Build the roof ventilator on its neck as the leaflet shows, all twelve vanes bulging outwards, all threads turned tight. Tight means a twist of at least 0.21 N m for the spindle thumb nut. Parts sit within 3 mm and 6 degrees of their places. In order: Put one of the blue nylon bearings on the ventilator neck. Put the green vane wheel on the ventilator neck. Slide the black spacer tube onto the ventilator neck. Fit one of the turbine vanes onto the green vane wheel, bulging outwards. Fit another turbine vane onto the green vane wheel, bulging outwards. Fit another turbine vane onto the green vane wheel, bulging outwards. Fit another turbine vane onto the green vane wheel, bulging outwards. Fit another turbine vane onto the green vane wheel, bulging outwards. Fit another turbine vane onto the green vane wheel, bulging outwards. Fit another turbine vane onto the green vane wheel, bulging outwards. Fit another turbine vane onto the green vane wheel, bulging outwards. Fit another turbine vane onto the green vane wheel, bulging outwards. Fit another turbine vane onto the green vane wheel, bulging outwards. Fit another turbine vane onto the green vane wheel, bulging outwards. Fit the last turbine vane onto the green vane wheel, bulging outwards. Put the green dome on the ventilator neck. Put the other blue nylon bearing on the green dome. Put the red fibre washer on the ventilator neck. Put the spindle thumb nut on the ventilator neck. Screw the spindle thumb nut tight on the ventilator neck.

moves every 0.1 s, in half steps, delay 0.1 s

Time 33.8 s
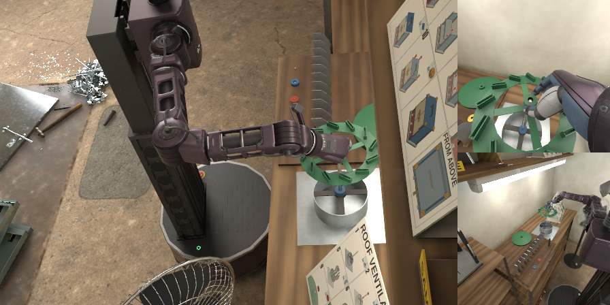C551 R524773458515587548596499473011t513523604i513554605m506538553r492535547l482535543e428739450

R499514503
R499534503
R499560503
R499576503
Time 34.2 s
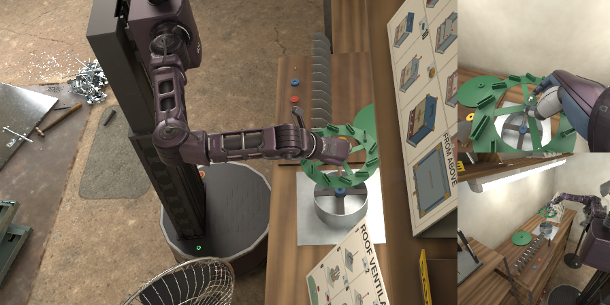C551 R524777458515587548596499473011t513523604i513554605m506538553r492535547l482535543e428739450

R499590503
R499594503
R499594503
R497592503
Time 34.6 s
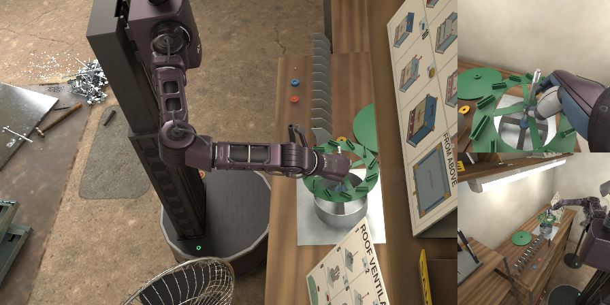C551 R524794458515587548596499473011t513523604i513554605m506538553r492535547l482535543e430741450

R497584503
R497576503
R499556503
R499538503t501513496i502486495r500501500
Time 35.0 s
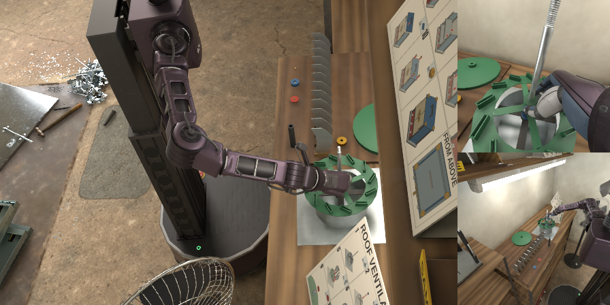C551 R524810458515586548596499473010t513523604i513554605m506538553r492535547l482535543e435744451

R500518504t501505499i501495499
Rt500499500i500501500r500499500
Rt500497500i500503500r500499500
Rt500495500i500505500
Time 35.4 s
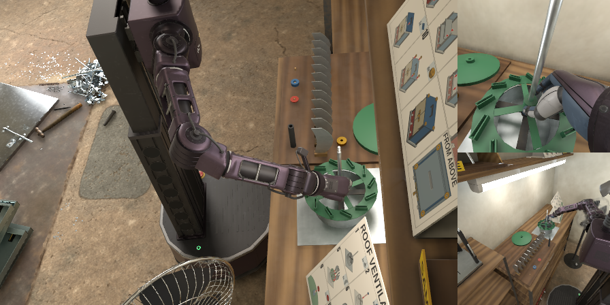C551 R524814458515587548596499473013t513522604i512556606m506538553r492535547l482535543e437746452

Rt500489500i500512500m500499504r500500503l500499501
Rt500492500i500510500m500498506r500499503l500498505
R499496503i500505500m500498506r500499506
Rm500500505l500500502
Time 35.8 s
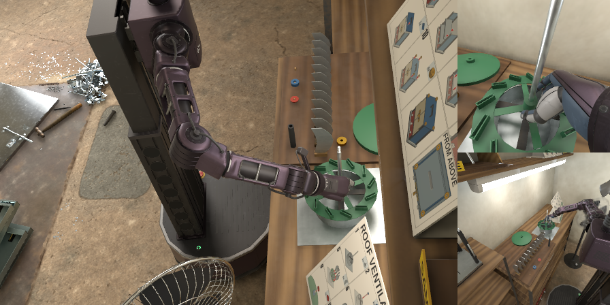C551 R524814458515587548596499473027t513513604i512567606m506536557r492534550l482533546e437746452

Rm500501504r500499503l500500501
Rr499500502l501500502
hold
hold
Rr500500501l500500501
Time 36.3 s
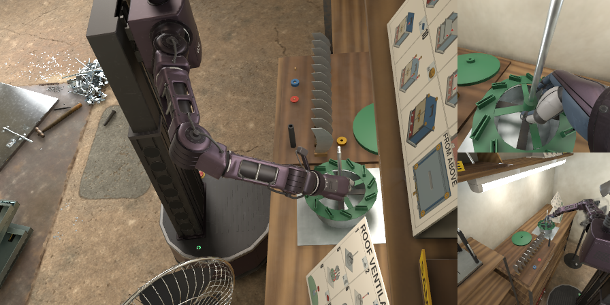C551 R524814458515587548596499473028t513512604i512567606m506537562r491534555l482533549e436746452

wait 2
R496484495
R491468487t500504500i500496500
R476446482t500505500i500494499
R458432486497498499500t500504500i500497500
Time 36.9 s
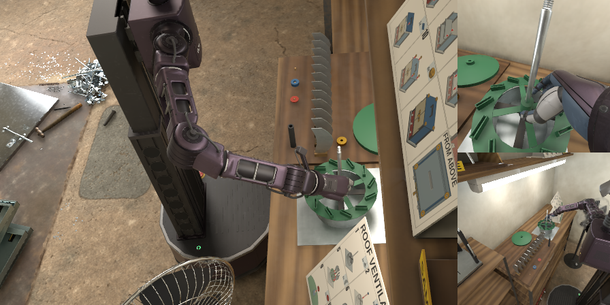C551 R523810456515587548596499473025t513513604i512565606m506537562r491533556l482533550e435745451

R440426500496496500500t500506499i501494499r500500499
R430428518496496500500t500501500i500501500r500501500
R438444539497496499500t500499500i500501500
R451460551497496499500
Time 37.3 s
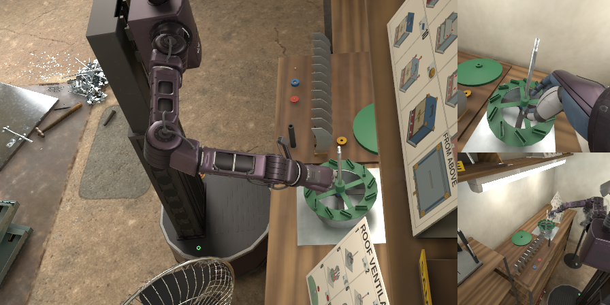C551 R512797456515588546597497474019t513518604i513561605m506537562r492534555l482533550e422740450

R468478555498494501500e462496502
R479488555500494500500e470502501
R479498568500490500500
R474504589502486499500
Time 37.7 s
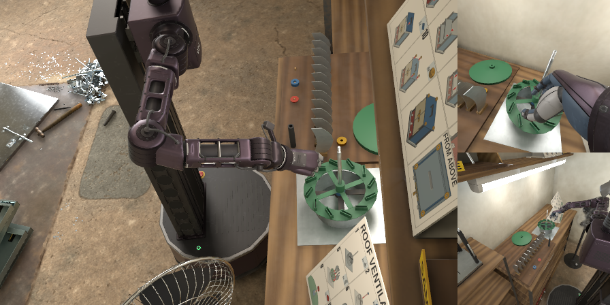C551 R505793466514588545597497477021t513516604i513562605m506537562r492534556l482533550e413738450

R472518610503480501500
R472526622503476503500
R474534626503474503500
R477540625504474505500
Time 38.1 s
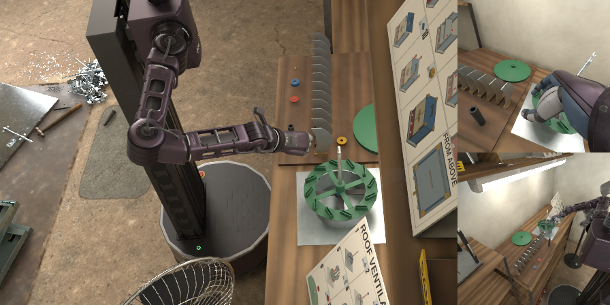C551 R500796487507588548600498490021t513516604i513562605m506537562r492534556l482533550e412737450

R479540613504476505500
R483538595503478503500
R489532566503486501500
R494528539
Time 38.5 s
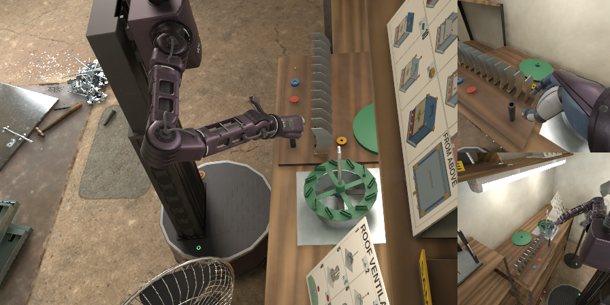C551 R496804507497587550600500506021t513516604i513562605m506537562r492534556l482533550e421740450

R497518520
hold
R500502506
hold
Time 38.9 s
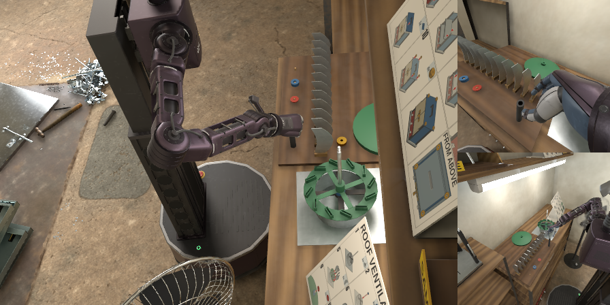C551 R495807510496586550600500507021t513516604i513562605m506537562r492534556l482533550e425742450

hold
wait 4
R501502502
hold
hold
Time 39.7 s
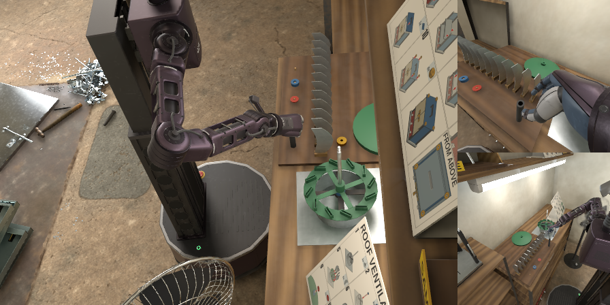C551 R495807510497586550600500507021t513516604i513562605m506537562r492534556l482533550e425742450

hold
R500510506
R502522512
R503538520
R501546525t500504500i500495500
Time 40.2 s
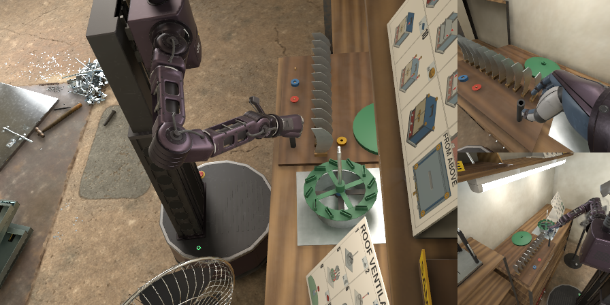C551 R495809511497586550600500507021t513516604i513562605m506537562r492534556l482533550e426742450

R500542523
R499530520t500504500i500495500
R498516511t500504500i500495500
Ri500495500
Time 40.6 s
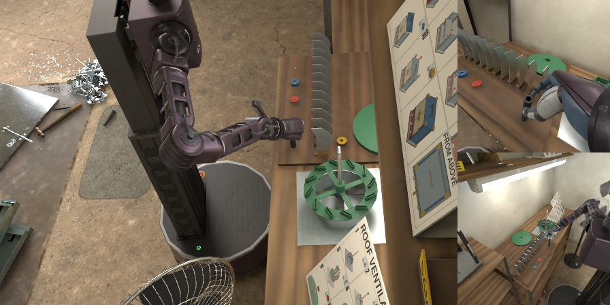C551 R496816515496586550600500507015t513520604i513557605m506537562r492534556l482533550e432746451

R499500503t500503500i500495500
Rt500504500i500495500
Ri501495500
Rt500502500i501498500
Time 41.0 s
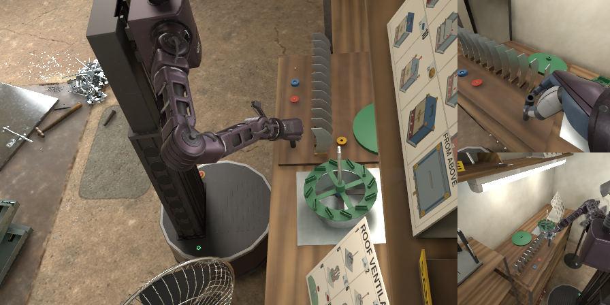C551 R495817515497586550600500507008t513523604i513552606m506537562r492534556l482533550e432746451

Rt500504499i501494498
Rt501510497i502489496m500500498r500500498l500500498
Rt501515495i502485494m500500497l501500498
Ri502487495r500500498l501500498
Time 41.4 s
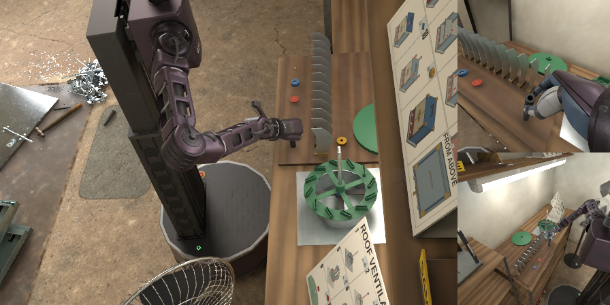C551 R495817515496586550600500507007t513524604i514550605m506537562r492534555l482533550e432746451

Rt501515496i502486495m500500497r500500498l501500498
Rr500500498
Rm500500497r500500498l500500498
R501490502
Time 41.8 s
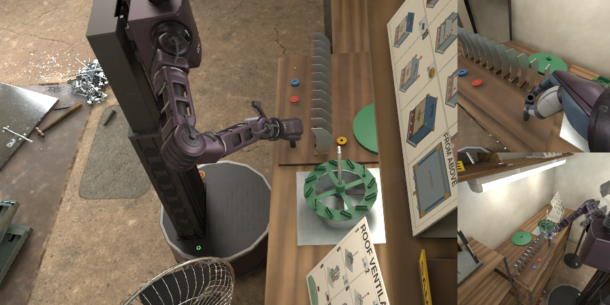C551 R495817515496586550600500507005t513525604i513550605m506537558r492534552l483533547e432746451

R501470502m500500498r500500498l500500498
R503444497500502500500m500500498r500500498
R505418492500506500500
R510398477499514498500t502514495i502485494m500500498r500501498l500501498
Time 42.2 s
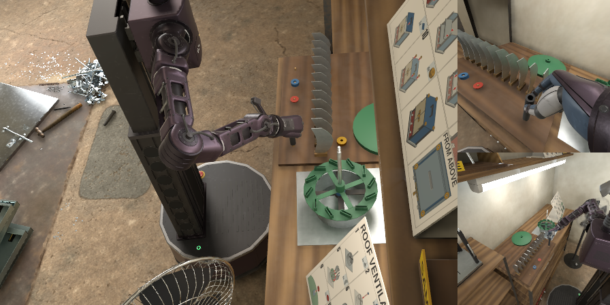C551 R496812515497586550600500506005t513526604i513550605m506537555r492534550l482533545e430745450

R517382461499522498500
R523374448499526498500e444478498
R525370443500526500500e453486501
R523376444500522500500m500501499r500501499l500501500e464494501
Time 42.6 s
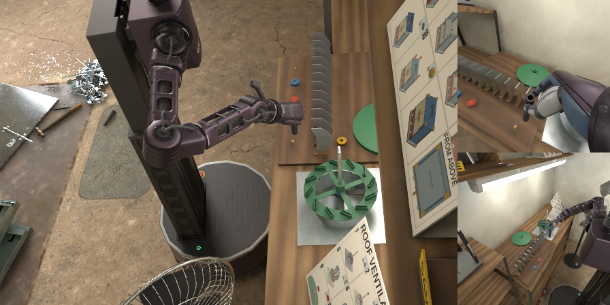C551 R499791508504587550600499494005t513525604i513549605m506537553r492535548l482534543e420739450

R521388449500518500500
R518408457500514500500
R514426465500510500500
R515432460500510500500
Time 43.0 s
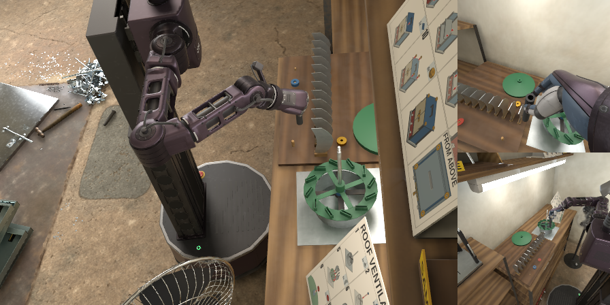C551 R503769497510587549598499481006t513525604i513549605m506538553r492536547l482535543e415738450

R520426447500512500500
R531422426500514500500
R542428402501518502500
R550446386501520502500
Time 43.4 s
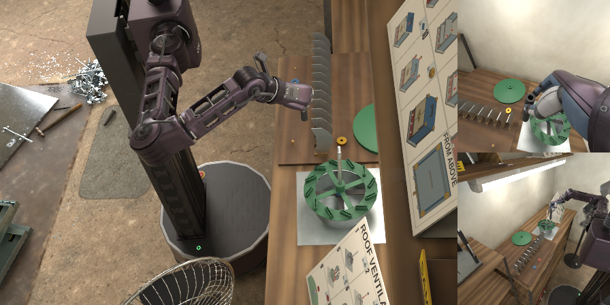C551 R507755487514587548597499474006t513525604i513549605m506538553r492536547l482535543e417737450

R553470377500520500500
R553488381498518501500
R546500397498516501500
R534506427498512501500
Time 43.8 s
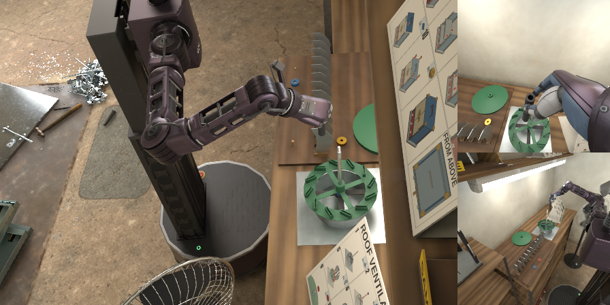C551 R517748464519586547593500462006t513525604i513549605m506538553r492536547l482535543e424737450

R521512455497508499500
R509512479
R504508494
R500502500500502500500
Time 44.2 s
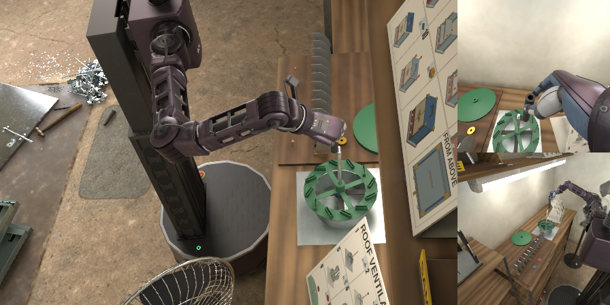C551 R522749453521587545590500457006t513525604i513549605m506538553r492536547l482535543e429737450

R501500502
hold
hold
hold
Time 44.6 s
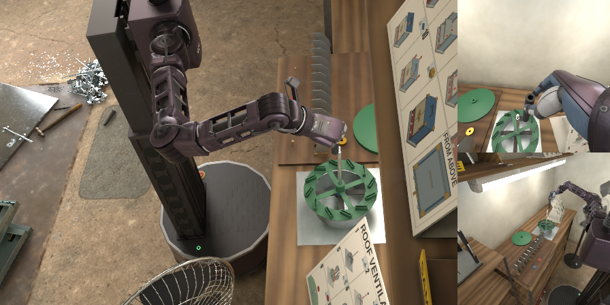C551 R522750452522586545590500457006t513525604i513549605m506538553r492536547l482535543e429737450

hold
hold
hold
R503500514499500498500
